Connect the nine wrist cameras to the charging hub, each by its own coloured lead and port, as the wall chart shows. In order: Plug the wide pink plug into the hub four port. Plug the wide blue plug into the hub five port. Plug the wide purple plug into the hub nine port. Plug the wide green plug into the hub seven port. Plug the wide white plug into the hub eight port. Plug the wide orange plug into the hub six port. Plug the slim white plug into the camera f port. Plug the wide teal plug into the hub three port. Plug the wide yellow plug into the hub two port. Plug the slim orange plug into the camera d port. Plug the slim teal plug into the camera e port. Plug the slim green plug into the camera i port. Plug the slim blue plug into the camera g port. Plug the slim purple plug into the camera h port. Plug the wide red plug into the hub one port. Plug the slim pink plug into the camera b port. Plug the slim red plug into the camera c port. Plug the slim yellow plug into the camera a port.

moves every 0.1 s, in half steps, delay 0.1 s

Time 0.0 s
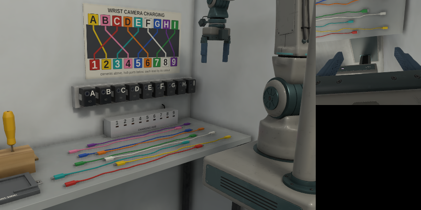C512 R555517535499600500580501560110e589440455

hold
R500504500
R500516500e500516500
R500532500e500534500
R500546500e500544500
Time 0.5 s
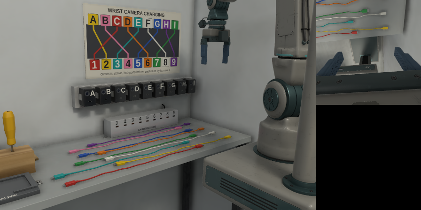C512 R555521535499600500580501560110e588443455

R500552500e499544502
R500552500e499544502
R500548500e500544500
R500544500e500544500
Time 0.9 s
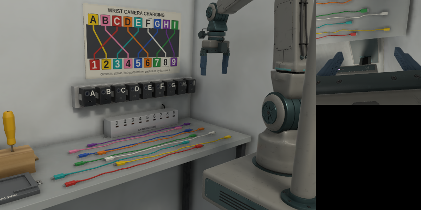C512 R555532535499600500580501560110e588452455

R500540500e500544500
R500540500e500544500
R500540500e501544498
R500530500e501542496
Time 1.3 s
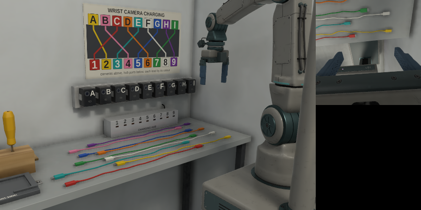C512 R555541535499600500580501560110e588462455

R500514500e501526498
hold
hold
hold
